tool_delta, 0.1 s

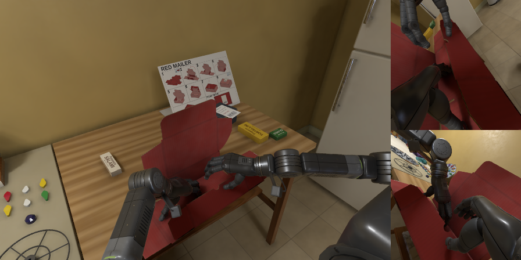R 62 572 530, -53 84 14, -81 -55 20, 57, tips 13 13 124, 21 85 125, 4 85 125, -13 85 122, -28 88 109. L -59 653 498, -7 99 9, -75 0 -66, 96, tips 15 28 113, 20 -122 113, 2 -124 113, -13 -124 111, -28 -118 91. Base. Camera 1496, -1 57 82, 100 2 0

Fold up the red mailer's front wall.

R520485486500508483503t501497501i500500500r500500500l500500500 L503501507498501501500t500487507i500508504m502505503l500499499 B500500500
